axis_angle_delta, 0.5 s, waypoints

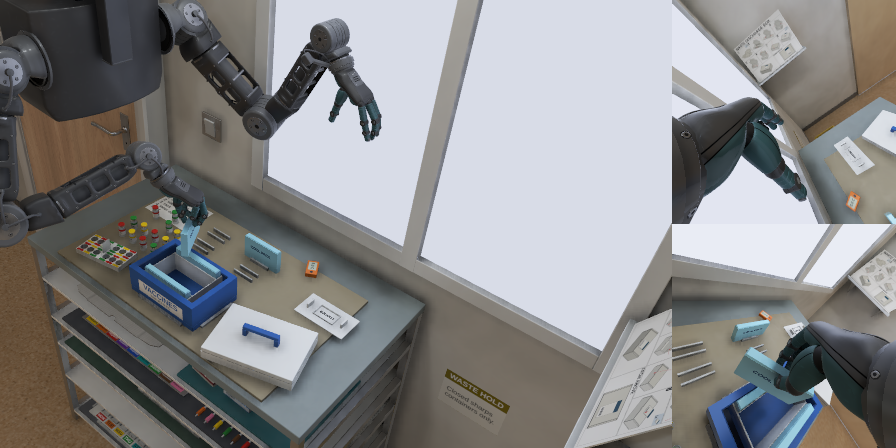R 261 64 222, 0 1 -100, 81 58 0, 13, tips 15 33 124, 24 61 125, 6 61 125, -10 42 56. L 546 342 525, 0 0 -100, -100 0 0, 96, tips 15 12 123, 21 -106 124, 4 -106 125, -13 -107 122. Base. Camera 1332 -798 1270, -45 66 -60, 77 63 11

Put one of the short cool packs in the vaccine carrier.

right position: -5.2 -6.2 -2.9; rotation: -0.01 0.01 -1.00 31.3; gripper: 0.1; thumb: 0.2 1.7 -0.6; index: -0.1 -0.9 -0.3; middle: 0.0 -0.7 -0.3; ring: 0.0 0.0 0.0
left position: 0.0 0.0 -0.1; rotation: 0.60 -0.75 0.28 0.1
base: 0.0 0.0 0.0
